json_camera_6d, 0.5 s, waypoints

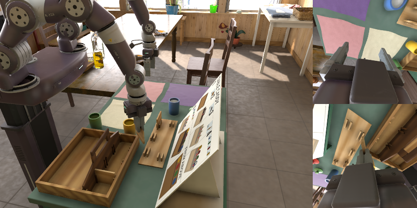R -65 93 924, 3 85 52, -90 25 -36, 5. L -33 -179 1239, 2 85 52, -21 51 -83, 94. Base. Camera 1538, -2 -85 -52
{"right": {"position": [-0.065, 0.093, 0.924], "rotation": [0.437, 0.459, -0.774, -0.899, 0.248, -0.360], "gripper": 0.005}, "left": {"position": [-0.033, -0.179, 1.239], "rotation": [0.977, 0.094, -0.191, -0.212, 0.510, -0.834], "gripper": 0.094}, "base": [0.000, 0.000, 0.000]}

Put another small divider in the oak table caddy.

{"right": {"position": [-0.107, 0.126, 0.866], "rotation": [0.856, 0.254, -0.451, -0.517, 0.456, -0.725], "gripper": 0.000}, "left": {"position": [-0.033, -0.179, 1.239], "rotation": [0.977, 0.094, -0.190, -0.212, 0.510, -0.833], "gripper": 0.094}, "base": [0.000, 0.000, 0.000]}
